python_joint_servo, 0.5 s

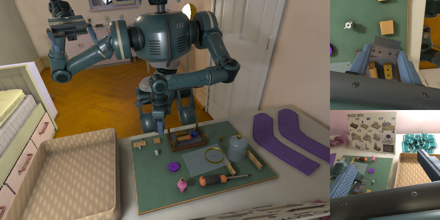R joints -1 66 67 138 -82 91 18, 324 -350 465, 86 28 -43, 32 -95 1, 110. L joints 69 -3 -87 86 -111 92 -22, 373 -105 90, 1 -1 -100, -94 33 -1, 47. Torso joints 407. Base. Camera 993 -201 590, -82 15 -55, 23 97 -7
right.servo_j([-0.025, 1.148, 1.169, 2.415, -1.429, 1.582, 0.313])
right.gripper.move(0.110)
left.servo_j([1.211, -0.044, -1.518, 1.497, -1.940, 1.601, -0.386])
left.gripper.move(0.047)
torso.move(0.407)
base.move(0.000, 0.000, 0.000)

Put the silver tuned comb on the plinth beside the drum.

right.servo_j([-0.025, 1.146, 1.169, 2.415, -1.430, 1.582, 0.313])
left.servo_j([1.152, 0.054, -1.429, 1.614, -1.990, 1.696, 0.253])
left.gripper.move(0.042)
